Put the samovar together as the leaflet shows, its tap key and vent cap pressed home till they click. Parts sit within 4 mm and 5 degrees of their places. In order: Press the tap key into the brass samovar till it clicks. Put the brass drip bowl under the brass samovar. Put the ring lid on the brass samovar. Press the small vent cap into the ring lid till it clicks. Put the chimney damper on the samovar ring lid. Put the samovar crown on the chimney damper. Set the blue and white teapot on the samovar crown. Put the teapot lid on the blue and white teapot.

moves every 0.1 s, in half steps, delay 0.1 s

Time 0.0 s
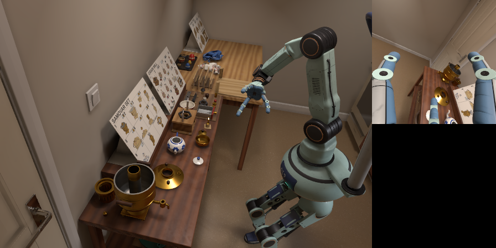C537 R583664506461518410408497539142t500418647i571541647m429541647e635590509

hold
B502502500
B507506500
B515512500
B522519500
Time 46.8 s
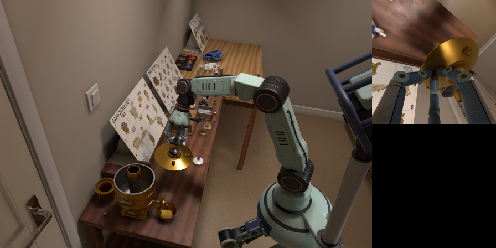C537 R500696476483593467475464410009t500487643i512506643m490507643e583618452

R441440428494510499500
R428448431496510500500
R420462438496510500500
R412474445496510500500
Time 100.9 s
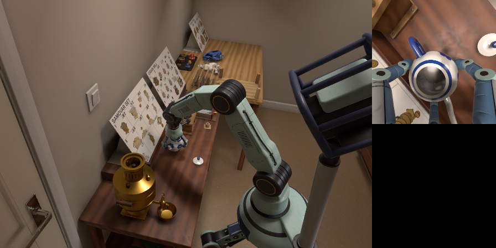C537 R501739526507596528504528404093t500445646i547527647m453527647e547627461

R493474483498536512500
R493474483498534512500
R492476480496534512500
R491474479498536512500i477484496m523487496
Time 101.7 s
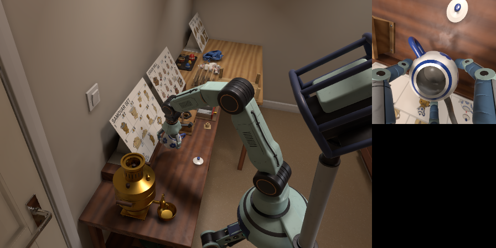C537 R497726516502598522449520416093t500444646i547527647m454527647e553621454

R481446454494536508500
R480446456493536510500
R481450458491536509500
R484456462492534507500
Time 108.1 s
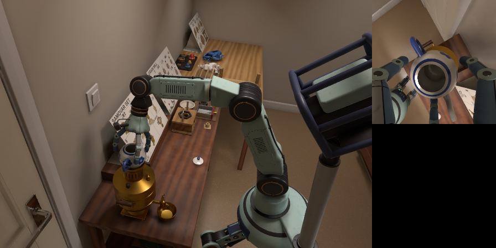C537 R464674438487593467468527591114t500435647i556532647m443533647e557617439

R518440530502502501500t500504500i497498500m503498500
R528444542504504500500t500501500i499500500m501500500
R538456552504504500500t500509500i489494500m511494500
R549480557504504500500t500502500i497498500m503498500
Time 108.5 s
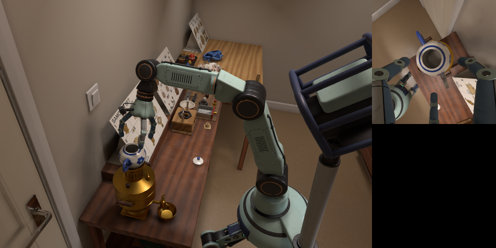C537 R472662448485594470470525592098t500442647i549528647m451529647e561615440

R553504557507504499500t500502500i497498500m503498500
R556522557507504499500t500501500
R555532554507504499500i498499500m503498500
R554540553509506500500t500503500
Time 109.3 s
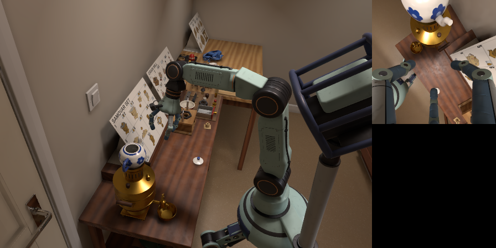C537 R495679471482597482477514596073t500452646i537522646m463521646e577610435

R549556544509508500500t500501501i504502501m496502501
R548558541509506500500t500503500
R548560541511506501500t500505500i497498500m503498500
R548560541511506501500t500506499i491495499m509495499
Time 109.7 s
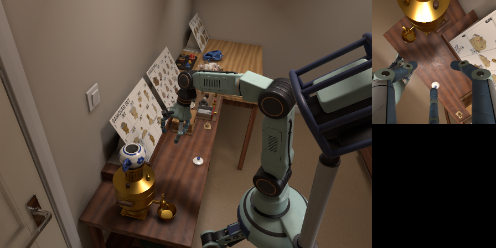C537 R505691481480597489482508598072t500456647i538522647m462522647e581609433

R547562540509508500500t500505500i496498500m504498500
R547564540510508498500t500507499i492495498m508496498
R545564539512506499500t500514497i484491495m516491495
R543564538511506501500t500502500i497498500m503498500
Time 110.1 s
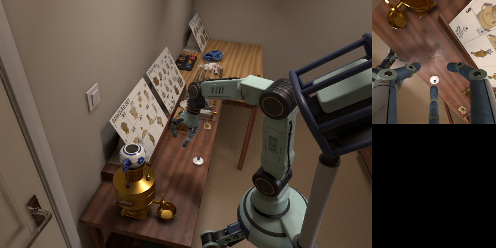C537 R515705489479598496487501599044t500468645i525515644m475515644e581609433

R543564538509506500500t500507499i492495499m508495499
R543566538509506500500t500497502i505503503m495503503
R542566536509506500500t500501501i502501502m498501502
R542566536509506500500t500501500i499499500m501499500
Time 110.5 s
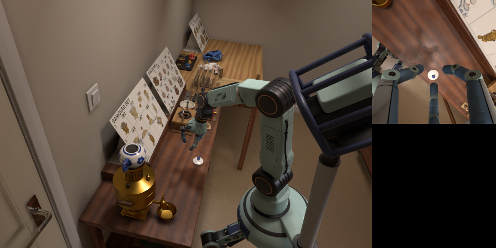C537 R523718497478598502491496599048t500467646i527516646m473516646e578610436

R540568535507506499500t500504500i498499500m502499500
R540568532507506499500t500505499i493496498m507496498
R535568532507504499500t500503501i498499501m502499501
R532568530506504501500t500504499i494497498m506497498
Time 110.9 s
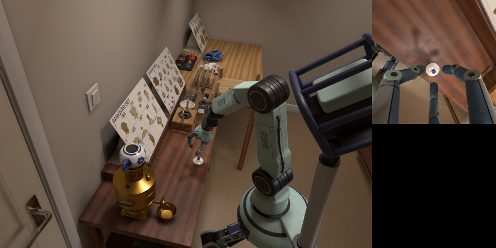C537 R532735505478597508495491599037t500472646i523513646m477513646e573612444

R527566530504504500500t500511496i486492494m514492494
R520554522t500502500i498499500m502499500
R512540511t500505499i494497498m506497498
R507522504t500495503i508505504m492505504
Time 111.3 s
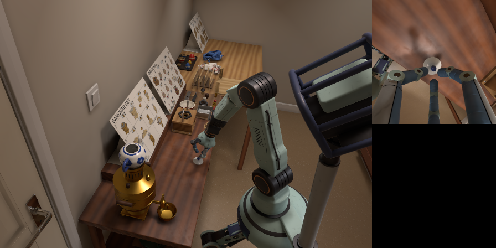C537 R535745509478597509496489599023t500478645i516509644m484509644e567615454

hold
R500500500
hold
Ri501500500
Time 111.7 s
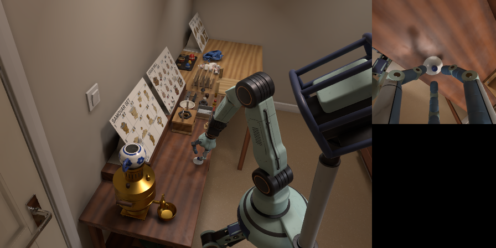C537 R536746509478597510496489599036t500474647i522513646m478513647e567615455

R500500500
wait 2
R494518503t500503499i497499499m503498499
R489536508503500499500t500509497i490495496m510494496
R492538507t500504499i496498499m504498499
R496530500t500508497i491494496m509494496
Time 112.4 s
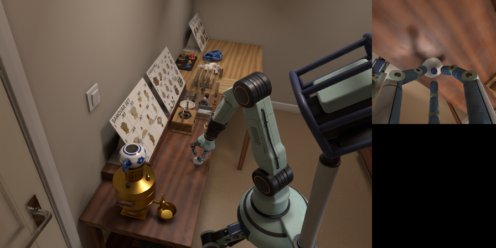C537 R534751511478597511496488599024t500479645i517510644m483510645e563618460

R498516499t500497501i504502502m496502502
R500506500t500496502
Rt500494503m493504503
Rt500498501
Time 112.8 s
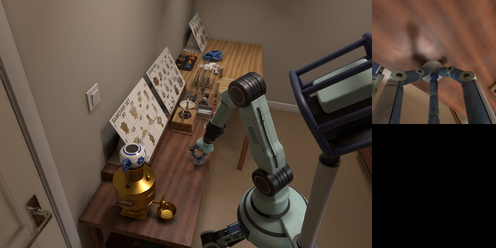C537 R534754510478597511496488599027t500478646i519511646m484510644e562619461

Rt500507497i491495496m506496498
Rt500516493i480489490m517490492
Rt500521489i474485484m524486485
Rt500514493i481489488m518490488
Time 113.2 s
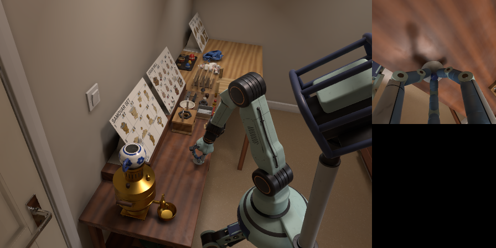C537 R534754511478597511496488599010t500487642i512506643m489506642e562619461

Rt500507496i486493492m513493492
Rt500513493i479489486m520489486
Rt500515492i477488484m522488485
Rt500518490i474486480m525487481
Rt500518489i473486479m526486480
Rm526486479
Ri473486478
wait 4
R494480499
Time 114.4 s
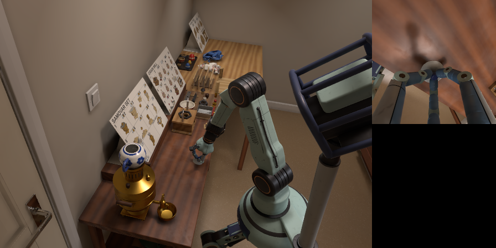C537 R534753510478597511496488599009t500488642i512506642m490505642e562619461

R486460497500498500500
R468442492499496502500
R452430488499494502500
R444422482500492500500
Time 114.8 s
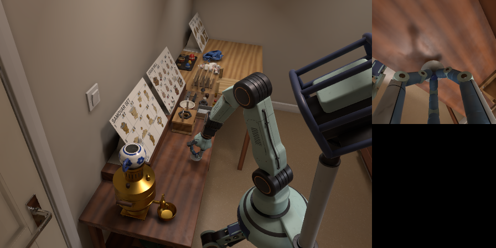C537 R528742509477597510493488599009t500487642i511506642m490505642e566615453

R442414477500490500500
R445414471498490499500
R445412467498488499500
R447412463500488500500
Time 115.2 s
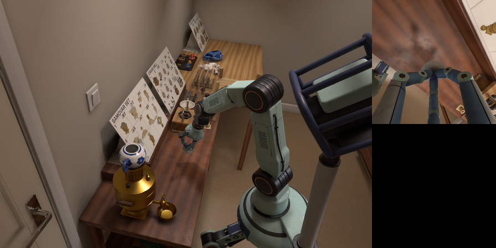C537 R516723503478597508486488598009t500487642i511506642m490505642e572612442

R448414461500488500500
R450414458498488499500
R451416456498486499500
R450414453497486501500
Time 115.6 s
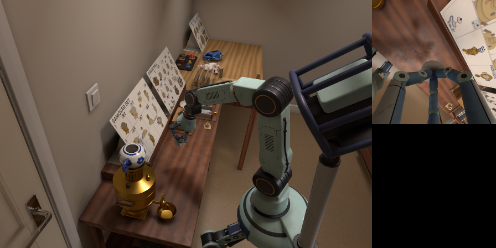C537 R505704494478597507476488596008t500487642i511506642m490505642e578610435

R451416452497486501500
R451418452498486499500i473486479m526488479
R452418450498486499500
R453420448500486500500
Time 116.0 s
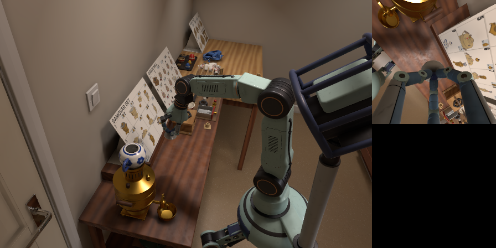C537 R493684481478598504465489593008t500488642i511506642m490505642e579610434

R453422444500486500500
R452424441498486499500
R452426441498488499500
R451430438497488501500
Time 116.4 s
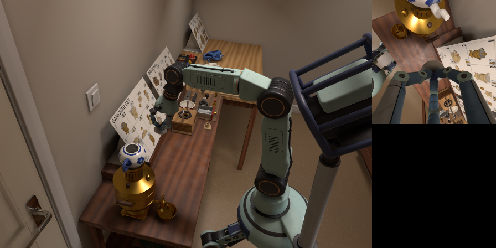C537 R483667469479598502457489589008t500488642i511506642m490505642e577610434

R451432434497488501500
R450438428498488499500
R448446423500488500500
R448464418499490502500
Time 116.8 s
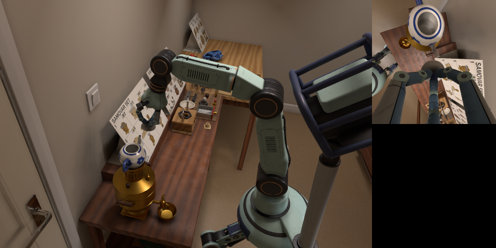C537 R472654453479598500449489585008t500488642i511506642m490505642e569612436

R452482416497492501500
R461510428498494499500
R472534445
R483538464
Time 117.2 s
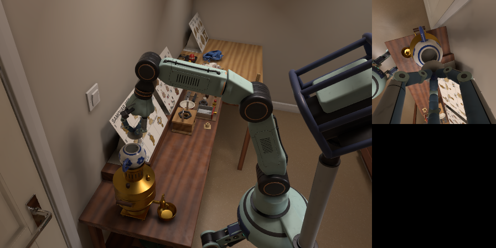C537 R465657439480598499446489584008t500488642i511506642m490505642e562615434

R491532475
R496520486
hold
hold
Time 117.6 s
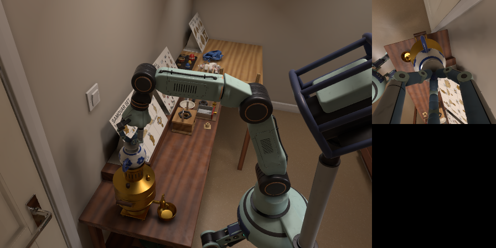C537 R464661436479598499446490584008t500488642i511506642m490505642e562615434

hold
hold
R498504499500500496500
R497508501501500489500
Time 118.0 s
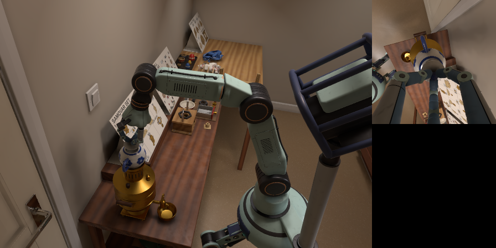C537 R464662436482598499446491584008t500488642i511506642m490505642e561615434

R497512501501500489500
R498516499
R500518500501500498500
R502516501i473487479m527488479
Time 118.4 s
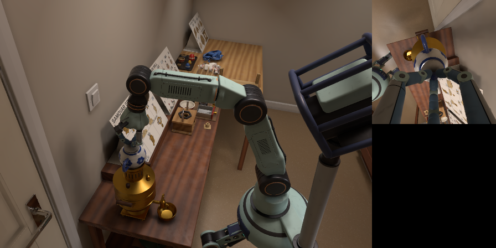C537 R464665436486599500445492583008t500488642i511506642m490505642e558617434

R500510500
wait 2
Rt500510495i485493491m515493491
Rt500500501i499500500m501500500
R500500500t500498500i502501500m498501500
Rt500496500i503502500m497502500
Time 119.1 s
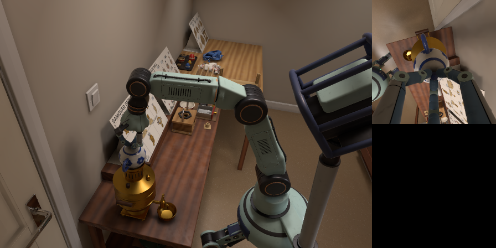C537 R464666436486599500445492583012t500486643i513507643m488506643e558617434

Rt500492501i506504501m493504501
Rt500489503i509505503m490506503
hold
Ri505503502m493504503
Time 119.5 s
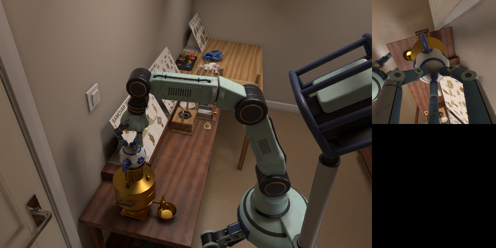C537 R464666436486599500445492583034t500475646i522512645m479512646e558617434

Rt500498501m497502501
hold
hold
R502482501t500499500
R506466501t500493500i506504500m495503500
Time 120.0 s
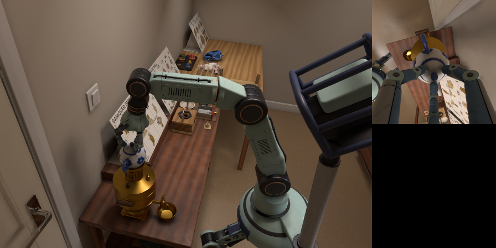C537 R464665436486599500445492583037t500473646i523513646m477513646e558617434

R518454500m494504500
R530448500
R546454499t500490500i510505500m491506500
R559464499t500494500i506503500m495503500
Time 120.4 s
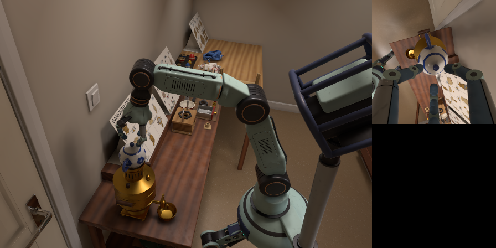C537 R469655436485599500446492583051t500466646i529517646m471517646e563615434

R564470499t500486500i513507500m488507500
R559474499t500495500i505503500m495503500
R546480499t500489500i510506500m489506500
R532486499
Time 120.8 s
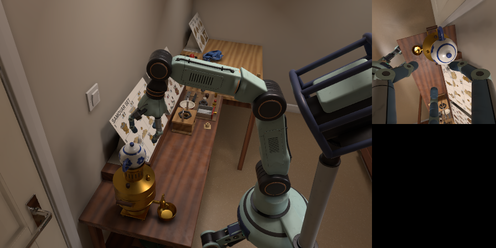C537 R482649436485599500446492584077t500453647i540523646m460523647e575611433

R516492499
hold
R500500500t500499500
hold
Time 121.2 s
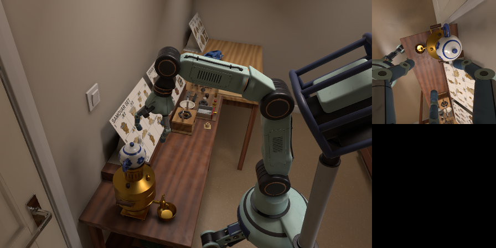C537 R485648436485599500446492584089t500448647i545526646m454526646e577610433

hold
hold
hold
hold
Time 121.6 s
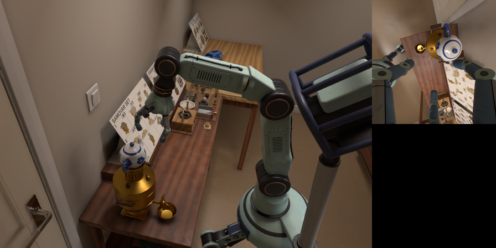C537 R485648436486599500446492583089t500447647i545526646m454526646e577610433

hold
hold
hold
hold
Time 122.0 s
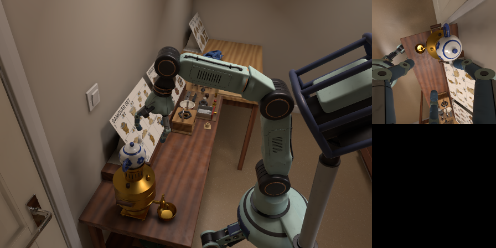C537 R485648436486599500446492583089t500447647i545526646m454526646e577610433

done
